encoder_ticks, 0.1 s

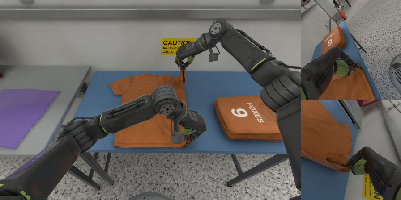R joints 85 25 -71 48 100 -67 -69, 679 -159 896, 31 -5 -95, 17 98 0, 0, tips 15 42 124, 22 49 125, 5 51 127, -13 47 122, -28 49 109. L joints 55 4 -65 103 60 -78 -4, 343 -147 807, -1 -1 -100, -4 100 -1, 0, tips 14 -37 124, 21 -52 126, 6 -52 126, -13 -47 122, -28 -49 109. Torso joints 304. Base. Head 0 47. Camera 103 -1 1272, 68 0 -73, 0 -100 0
3020,2333,1238,2589,3191,1285,1267,0,15,42,124,22,49,125,5,51,127,-13,47,122,-28,49,109,2670,2097,1312,3222,2732,1156,2001,0,14,-37,124,21,-52,126,6,-52,126,-13,-47,122,-28,-49,109,304,0,0,2048,2049,2582

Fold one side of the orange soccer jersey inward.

3021,2330,1237,2589,3190,1285,1270,0,21,80,102,18,27,114,5,37,119,-13,47,122,-28,50,109,2671,2099,1313,3223,2733,1155,2000,0,20,-77,103,19,-28,115,5,-39,119,-13,-47,121,-28,-49,109,304,0,0,2048,2048,2582
